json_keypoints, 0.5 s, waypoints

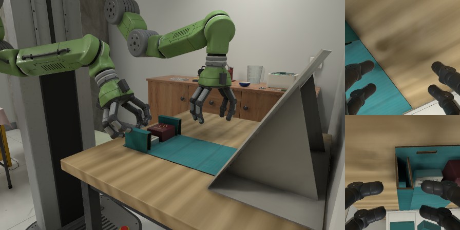R 435 -18 49, 57 10 -82, -14 99 2, 45, tips 18 -30 130, 18 30 131, -18 30 131, -18 -30 130. L 538 198 69, -1 0 -100, 45 89 -1, 78, tips 19 47 147, 18 -47 147, -18 -46 147, -18 46 147. Base. Camera 891 -385 262, -64 72 -27, 75 66 1
{"right": {"points": [367.2, -30.5, 147.3, 439.6, -50.2, 48.3, 430.4, 13.6, 49.9], "thumb": [18.4, -30.1, 130.3], "index": [18.4, 30.4, 130.6], "middle": [-18.4, 29.5, 130.7], "ring": [-18.4, -29.7, 130.1]}, "left": {"points": [539.4, 198.7, 189.2, 560.3, 241.8, 68.8, 516.4, 154.5, 69.5], "thumb": [19.0, 47.1, 147.0], "index": [18.4, -46.6, 146.9], "middle": [-18.4, -46.3, 146.9], "ring": [-18.4, 46.3, 147.1]}, "base": [0.0, 0.0, 0.000]}

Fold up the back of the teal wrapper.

{"right": {"points": [366.5, -31.6, 123.9, 438.9, -50.6, 24.7, 429.5, 13.2, 26.6], "thumb": [18.4, -30.2, 130.3], "index": [18.4, 30.3, 130.6], "middle": [-18.4, 29.5, 130.8], "ring": [-18.4, -30.7, 130.3]}, "left": {"points": [605.0, 266.0, 178.9, 598.7, 314.8, 59.1, 611.2, 218.2, 58.7], "index": [18.4, -46.5, 147.2], "middle": [-18.4, -46.5, 146.9], "ring": [-18.4, 46.9, 147.2]}, "base": [-0.1, 0.1, 0.000]}
